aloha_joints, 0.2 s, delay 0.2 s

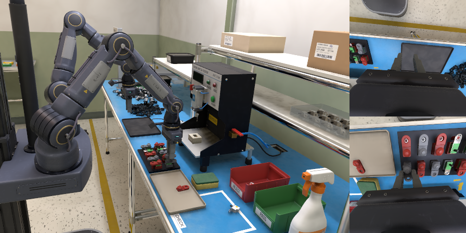R joints -36 54 -36 93 12 44 -1, 498 -110 65, 0 0 -100, -6 100 0, 21. L joints 15 16 12 115 -30 52 16, 389 271 153, 0 0 -100, -2 100 0, 30. Torso joints 499. Base. Camera 140 -1120 622, 32 88 -34, 94 -33 5
[0.262, 0.272, 0.204, 2.007, -0.524, 0.908, 0.286, 0.28, -0.634, 0.936, -0.630, 1.630, 0.214, 0.770, -0.012, 0.19, 0.499, 0.000, 0.000, 0.000]

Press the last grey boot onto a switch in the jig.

[0.262, 0.271, 0.205, 2.006, -0.522, 0.910, 0.285, 0.28, -0.797, 1.075, -0.619, 1.481, 0.291, 0.859, 0.190, 0.00, 0.499, 0.000, 0.000, 0.000]
